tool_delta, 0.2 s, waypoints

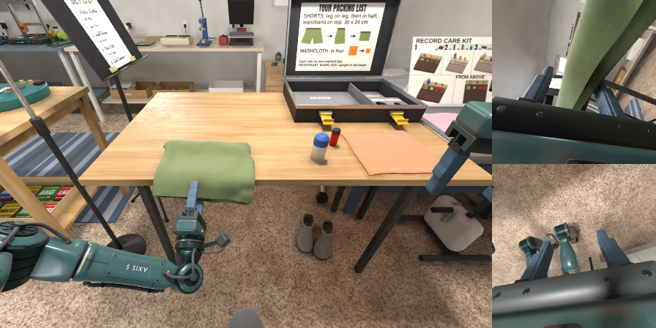R 320 221 224, -1 100 0, 98 1 -18, 68. L -132 417 414, 1 -36 93, 2 93 36, 62. Base. Head 0 38. Camera 1187, 0 62 79, 100 0 0

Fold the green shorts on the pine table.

R500500500 L500493503492500500500 B500500500 E500500
